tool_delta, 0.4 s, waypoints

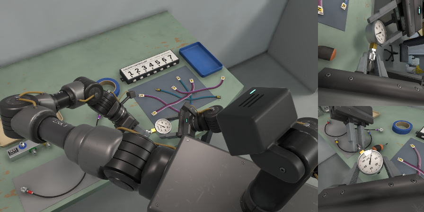R 80 1027 710, -82 54 17, 11 -14 98, 62. L 10 1031 685, 73 67 -14, 35 -54 -77, 19. Camera 1124, 5 78 62, 100 -6 0

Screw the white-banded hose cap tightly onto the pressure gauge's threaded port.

R502499499499499500490 L500506499569502556481
